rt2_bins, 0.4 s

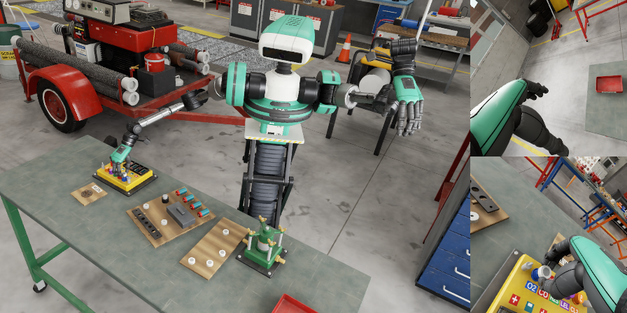R 190 -699 87, 0 0 -100, 86 -51 0, 19, tips 15 28 124, 23 62 125, 7 63 125, -10 43 56, -22 42 51. L 537 287 643, 0 0 -100, -99 -12 0, 96, tips 15 12 123, 21 -106 124, 4 -106 125, -13 -107 122, -28 -104 102. Base. Camera 1498 -176 1103, -83 0 -55, -5 100 7

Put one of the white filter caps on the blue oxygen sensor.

0 129 128 126 128 128 128 244 128 128 128 128 128 128 128 128 128 128 128 128 128 128 128 128 128 128 128 128 128 0 128 128 128 128 128 128 128 128 128 128 128 128 128 128 128 128 128 128
